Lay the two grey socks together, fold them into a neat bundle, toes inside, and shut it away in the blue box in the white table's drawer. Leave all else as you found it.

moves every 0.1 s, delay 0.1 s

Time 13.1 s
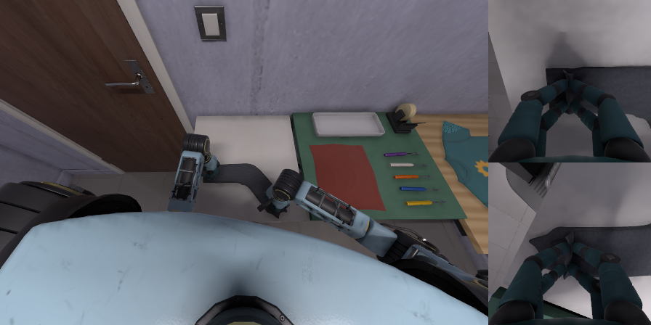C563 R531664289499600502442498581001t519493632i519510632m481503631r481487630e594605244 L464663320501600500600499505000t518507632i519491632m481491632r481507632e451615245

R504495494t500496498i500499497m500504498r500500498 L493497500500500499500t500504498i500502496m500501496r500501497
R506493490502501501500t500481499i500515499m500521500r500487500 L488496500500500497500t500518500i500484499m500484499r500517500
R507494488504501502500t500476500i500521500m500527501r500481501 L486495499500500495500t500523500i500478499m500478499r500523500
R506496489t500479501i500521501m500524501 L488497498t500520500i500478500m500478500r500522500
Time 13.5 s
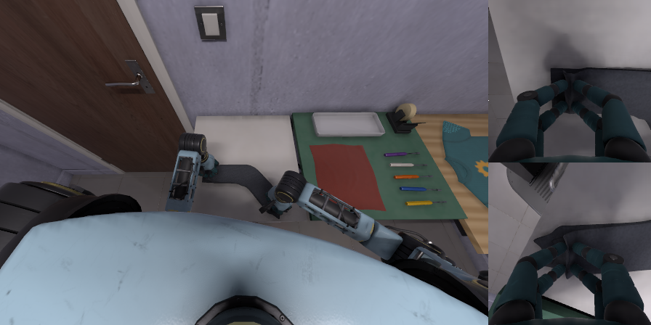C563 R532662286498600503442497581016t519483631i519515630m481513630r481482630e595605242 L462663320504600500600496505015t518517631i519486631m481485631r481514631e450615245

R505500491t500490500i500512500m500513500 L491500498t500510500i500487500m500488500r500513500
R502505495t500497500i500505500 L495505499t500503500i500495500r500505500
R501508498 L497508500
R500509499 L499508500
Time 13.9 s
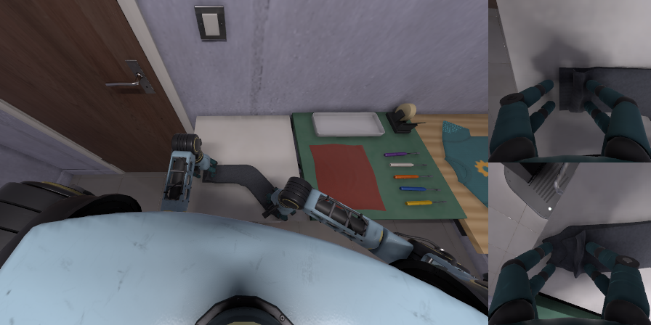C563 R534662284497600505443494582046t519469631i519531631m481531631r481469631e599603239 L459663320506600500600494505046t518531631i519469631m481469631r481531631e449616244

R500506499 L500507499
R500504499
hold
hold
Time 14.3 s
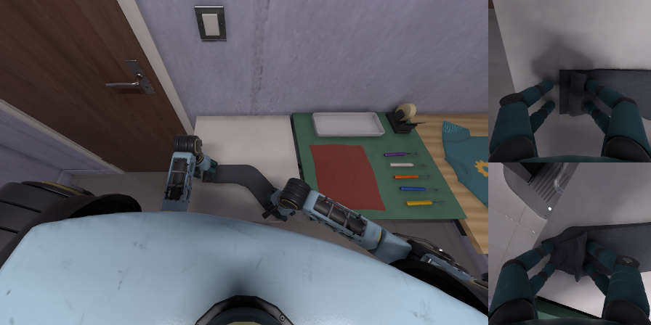C563 R534664284497600505442494582046t519469631i519531631m481531631r481469631e598604239 L459665320506600500600494504046t518531631i519469631m481469631r481531631e449616244

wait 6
Rt500505500i500495500m500495500r500505500 Lt500495500i500505500m500505500r500495500
R499501500 L501502499
R498502502t500505500i500495500 L503502499t500495500r500495500
R498502503t500505500i500495500m500495500r500505500 L504502499t500495500i500505500m500505500r500495500
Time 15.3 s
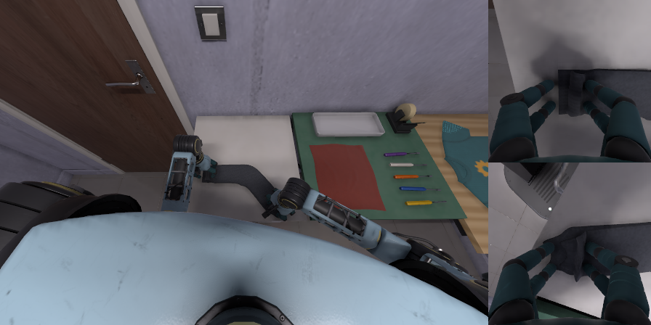C563 R534664284497600505442494582041t519472631i519529631m481528631r481472631e598604239 L459665320506600500600494504041t518528631i519471631m481471631r481529631e449616244

R497502503t500505500i500495500m500495500r500505500 L504502499t500495500i500505500m500505500r500495500
R497501503t500505500i500495500m500495500r500505500 L504502499t500495500i500505500m500505500r500495500
R497501503t500505500i500495500m500495500r500505500 L504502499t500495500i500505500m500505500r500495500
R497501503t500504500i500495500m500495500r500505500 L504502500t500495500i500505500m500505500r500495500
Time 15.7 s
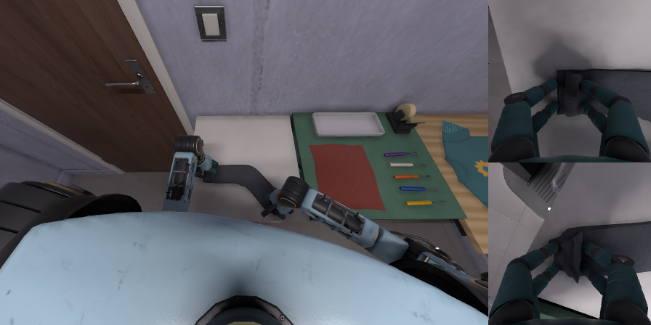C563 R533664285497600505442494582030t519477631i519524631m481524631r481477631e597604240 L460665320506600500600494504031t518523631i519476631m481476631r481524631e450616244

R497502503t500504500i500495500m500495500r500505500 L504502499t500495500i500505500m500505500r500495500
R497502503t500504500i500495500m500495500r500504500 L504502499t500495500i500505500m500505500r500496500
R498501503t500504500i500495500m500495500r500504500 L503502499t500495500i500505500m500505500r500496500
R497501503t500504500i500495500m500495500r500504500 L503502499t500495500i500505500m500505500r500496500
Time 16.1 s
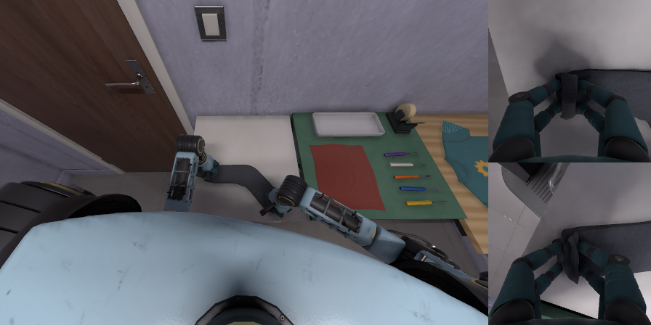C563 R532665287497600505442494582020t519482631i519519631m481518631r481482631e596605240 L462665320506600500600494504020t519517631i519481631m481482631r481518631e450615245

R497502503t500504500i500495500m500495500r500504500 L503502499t500495500i500505500m500505500r500496500
R497502503t500504500i500495500m500495500r500504500 L504502499t500495500i500505500m500505500
R497502503t500504500i500496500m500496500r500504500 L504502500t500496500i500505500m500505500r500497501
R497501503t500504500i500496500m500496500r500504500 L504502500t500496500i500505500m500505500r500497501
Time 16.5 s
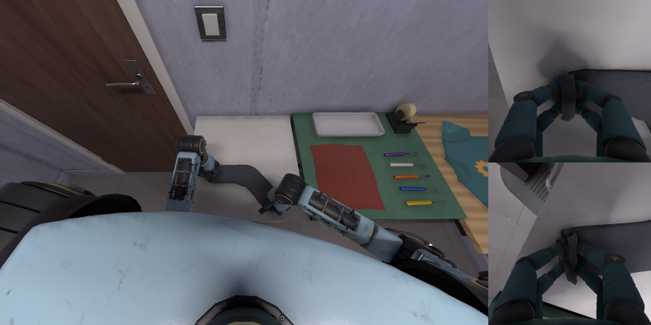C563 R531665288497600505443494582010t519487631i519513631m481513631r481486631e595605241 L463665320506600500600494504010t519512631i519486631m481487631r481513630e451615245

Rt500505500i500496500m500496500r500502500 Lt500496500i500505500m500505500r500497501
Rt500505500i500496500m500496500r500499500 L502503499t500496501i500506500m500505500r500496501
R499502501t500506500i500496500m500496500 Lt500496500i500506499m500506499r500496500
Rt500501499i500495500m500495500 Lt500499500i500505499m500507499r500495500
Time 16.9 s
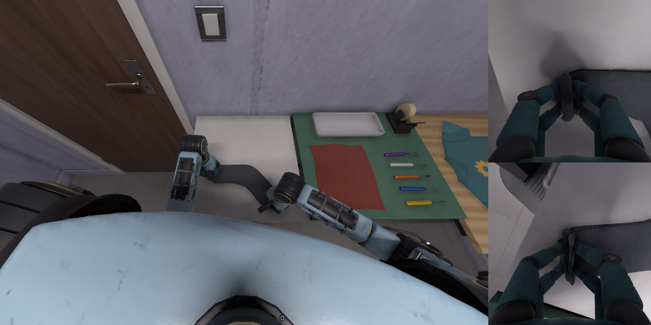C563 R531664289497600505443494582005t519489632i519511631m481510631r481487631e595605242 L464664321506600500600494504003t519508631i519488632m481490632r481510631e452615245

Ri500499500m500495500 Li500503499m500506499r500494500
Rm500494500 Lt500497499i500506498m500506498r500497499
Rm500494499 Lt500493497i500513495m500512494r500491496
R497500502500498500500t500504498i500494498m500495497r500505498 L500503499500500499500t500489495i500519491m500518491r500485492
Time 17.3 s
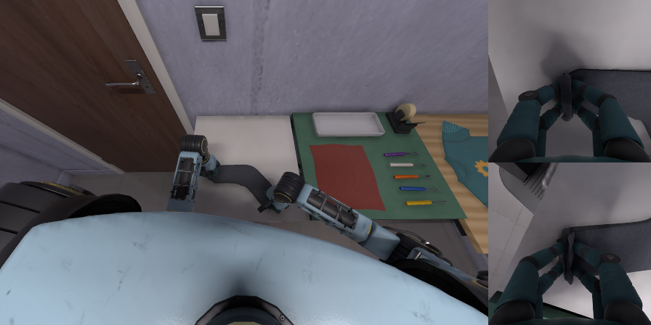C563 R530664289497600505442494582006t519488632i519510632m481507632r481484632e595605242 L465664321506600500600494504003t519508631i519489633m481490633r481509632e452615245

R491496509499494499500t500508496i500488495m500489494r500512495 L499503499500500497500t500487494i500520490m500520490r500483491
R484490517499489499500t500512495i500483492m500484491r500518493 L499502500500500495500
R477484524498486498500t500512495i500482491r500518492 L499502500500500494500
R474480527498484499500r500517493 L499501500500500493500
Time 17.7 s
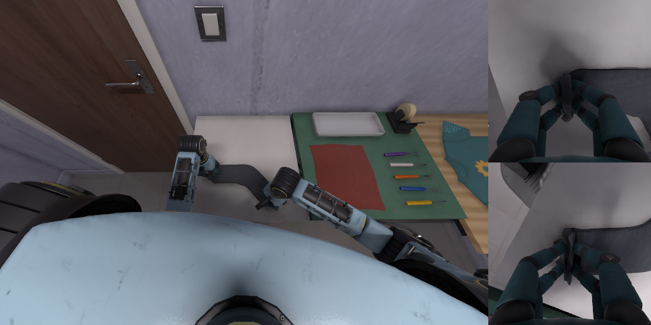C563 R527662292497600504436495576003t519490631i519509631m481505631r481486631e592606246 L464664320510599500599490504001t518507631i519490632m481491632r481508631e451615245

R472479528498483499500 L499500499500500492500
R472479529499483499500 L499500499501500491500
R471480529499483498500i500483492 L499500499501500492500
R470482528499484498500 L499500499500500492500
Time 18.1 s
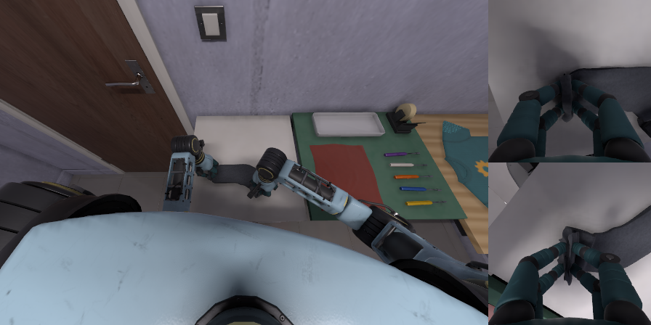C563 R517655302499600501422498562003t519490631i519509631m481505631r481486631e583605258 L465664320520598501598480504001t518507631i519490632m481491632r481508631e452615244

R468487527499486499500 L500499499500500493500
R466494526500490499500 L500499499500500493500
R465502523500494500500 L500499499500500494500
R467508519 L500499499500500495500
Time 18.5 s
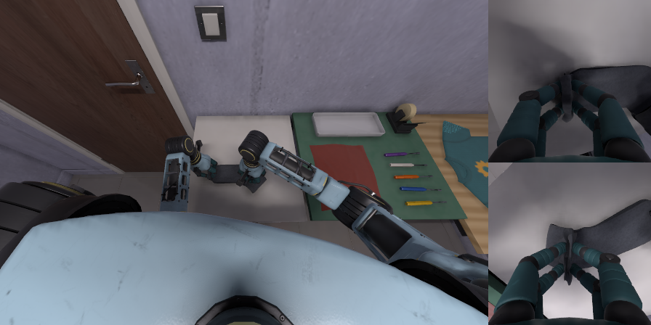C563 R506652312501600499413501549003t519490631i519509631m481505631r481486631e571602269 L465664320528596501596472504001t518507631i519490632m481491632r481508631e452615243

R472514515 L500499499500500495500
R478518511
R484519507 L500500499500500498500
R490516504
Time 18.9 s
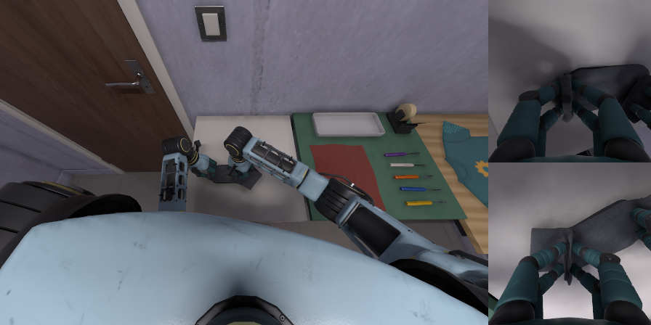C563 R496657317501600499412501547003t519490631i519509631m481505631r481486631e559599273 L465664320533594501594467504001t518507631i519490632m481491632r481508631e452615243

R496509502
L501499499
hold
hold
